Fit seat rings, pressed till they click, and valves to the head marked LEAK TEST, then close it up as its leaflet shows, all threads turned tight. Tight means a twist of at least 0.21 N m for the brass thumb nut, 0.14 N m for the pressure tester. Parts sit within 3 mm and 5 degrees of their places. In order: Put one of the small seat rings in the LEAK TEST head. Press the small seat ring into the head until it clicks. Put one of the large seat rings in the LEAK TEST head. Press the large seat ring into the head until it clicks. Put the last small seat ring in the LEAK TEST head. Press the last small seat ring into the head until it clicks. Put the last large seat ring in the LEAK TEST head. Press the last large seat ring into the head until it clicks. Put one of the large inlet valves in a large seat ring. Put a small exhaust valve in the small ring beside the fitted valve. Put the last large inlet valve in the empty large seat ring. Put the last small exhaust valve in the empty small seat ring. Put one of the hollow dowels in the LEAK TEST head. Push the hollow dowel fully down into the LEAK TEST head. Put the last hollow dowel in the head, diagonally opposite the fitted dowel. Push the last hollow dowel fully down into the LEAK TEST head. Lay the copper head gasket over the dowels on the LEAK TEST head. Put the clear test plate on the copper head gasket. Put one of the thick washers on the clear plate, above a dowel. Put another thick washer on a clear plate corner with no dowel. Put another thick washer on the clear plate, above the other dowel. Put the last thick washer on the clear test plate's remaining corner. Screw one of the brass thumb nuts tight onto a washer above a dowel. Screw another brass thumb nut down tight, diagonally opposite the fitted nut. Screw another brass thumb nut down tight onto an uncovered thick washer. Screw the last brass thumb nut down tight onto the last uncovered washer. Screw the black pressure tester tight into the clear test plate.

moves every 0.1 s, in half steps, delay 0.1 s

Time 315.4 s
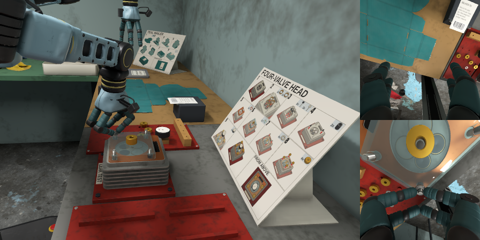C522 R457579409489599509438500421010t519487608i519514608m481508609r481492609e436505336 L451530527500600500548500412112t519566631i519434631m481434631r481566631e379487551

Rt500494500
Rt500495500
hold
Rt500499501i500502501
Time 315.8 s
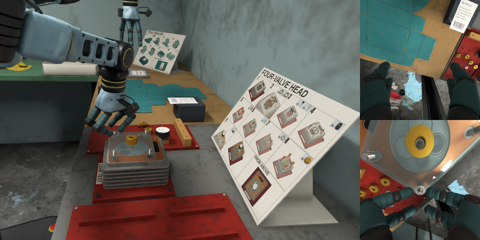C522 R457579409489599509438500421021t519481609i519518609m481516609r481484609e436505336 L451530527500600500548500412112t519566631i519434631m481434631r481566631e379487551

Rt500501500i500499500m500499499r500501500
Rt500503499i500496498m500496497r500504498
Rt500504498i500494497m500494497r500505497
hold
Rt500500501i500502501m500503501r500497501
R499490501t500499502m500505502
